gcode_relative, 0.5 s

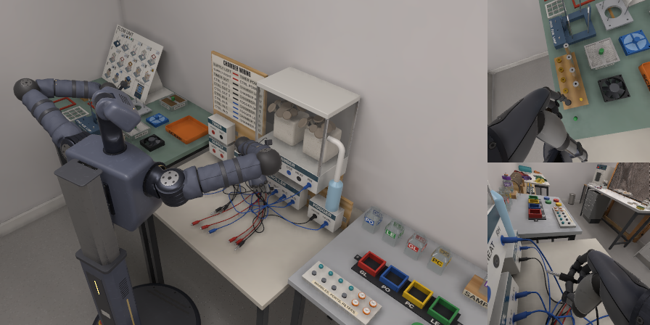R 467 -390 959, 26 -33 -91, -78 -62 0, 0, tips 17 37 105, 18 58 108, 7 45 62, -10 43 56, -22 42 51. L 414 340 1057, 17 -49 -85, 0 -87 50, 72, tips 15 12 123, 16 -106 124, 6 -44 74, -10 -40 66, -21 -39 60. Base. Camera -743 -964 2133, 69 40 -61, 51 -86 1

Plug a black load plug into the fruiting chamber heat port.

T1 G91 G1 X26.8 Y-50.4 Z18.0 A0.0 B0.9 C28.9 S0.0
T1 M100 (thumb) -0.4 -2.4 2.0
T1 M100 (index) -0.2 2.9 2.0
T1 M100 (ring) 0.1 1.0 0.2
T2 G91 G1 X0.0 Y0.0 Z0.0 A0.0 B0.0 C0.0 S71.6
